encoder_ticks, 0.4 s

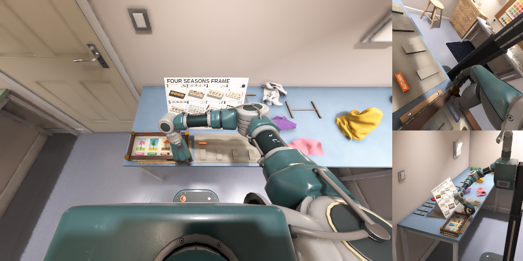R joints 61 7 -101 85 91 -96 -125, 317 53 832, 1 0 -100, -89 -46 -1, 29, tips 15 25 124, 24 69 125, 7 69 125, -10 40 66, -21 39 59. Torso joints 793. Base. Head 0 62. Camera 118 0 1495, 47 0 -88, 0 -100 0
2737,2131,899,3019,3085,960,621,29,15,25,124,24,69,125,7,69,125,-10,40,66,-21,39,59,793,0,0,2048,2048,2753

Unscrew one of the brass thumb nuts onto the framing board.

2661,2295,1013,3114,3099,1181,1007,29,15,25,124,24,69,125,6,69,125,-10,40,66,-21,39,60,794,0,0,2048,2048,2753
